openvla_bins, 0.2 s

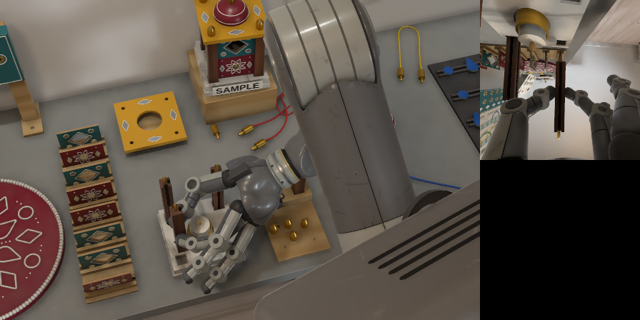R -91 112 1118, -84 52 16, 36 76 -55, 12, tips 0 -19 175, 30 95 176, 0 16 177, -30 94 176. Base. Camera 1931, 1 -57 -82

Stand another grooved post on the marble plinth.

128 134 136 126 131 135 0 128 128 128 128 128 128 128 128 128 128 128 128 128 128 128
